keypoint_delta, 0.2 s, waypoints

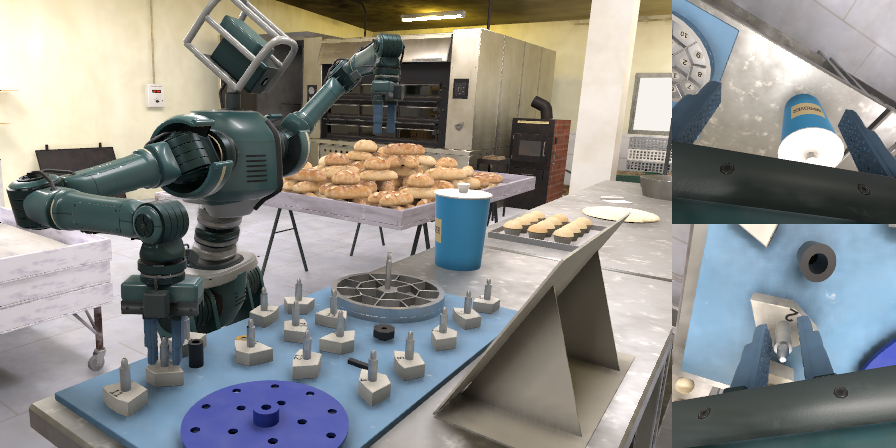R -249 384 791, -1 100 -1, 100 1 2, 26. L 130 61 1494, 0 100 0, 36 0 93, 110. Base. Camera 436, 1 21 98, 100 -3 0

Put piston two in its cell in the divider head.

R499500500506500500497499500 L500500500 B500500500
